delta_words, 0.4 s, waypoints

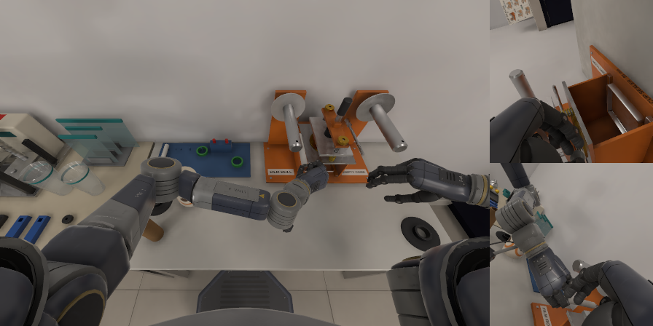R 337 408 208, -41 88 24, -76 -47 44, 49, tips 15 15 125, 24 79 126, 6 79 125, -10 40 66, -21 39 59. L 201 504 337, 1 42 91, -100 0 1, 9, tips 15 -35 124, 24 -58 125, 6 -59 126, -10 -40 66, -22 -39 59. Base. Head 0 54. Camera 671, 0 81 58, 100 0 0

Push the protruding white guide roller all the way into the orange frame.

R right 0 open 1t500499500i500500500m500500501r500500500l500500500 L up 1 away 43 tipaway 0 open 1t500501500i500500500m500501499r500500500l500500499 B500500500
